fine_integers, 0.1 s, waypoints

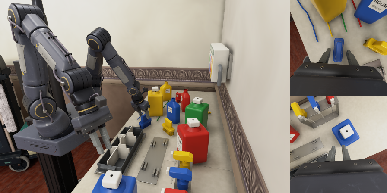R 438 -341 252, 35 -13 -93, -35 -94 0, 20. L 393 221 77, 14 32 -94, 91 -40 0, 53. Base. Camera 707 -747 593, -28 89 -35, 96 28 -4
43814,-34140,25201,29714,-5354,5771,2048,39321,22129,7729,-24454,-15929,-4352,5252,0,0,0

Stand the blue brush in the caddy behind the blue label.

43799,-34191,25188,29773,-5178,5769,2048,39322,22093,7739,-24527,-15772,-4359,1252,12,3,5
